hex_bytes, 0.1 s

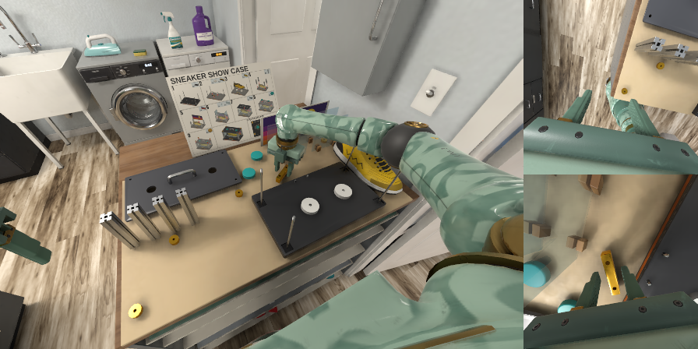R 78 518 502, 0 100 0, 85 0 -53, 38. L -377 314 103, 1 100 0, 90 -1 44, 66. Base. Head -26 47. Camera 1414, 0 73 68, 100 0 0

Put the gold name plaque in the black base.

8027FE824800800800A7A800800800800800800677800800800800800
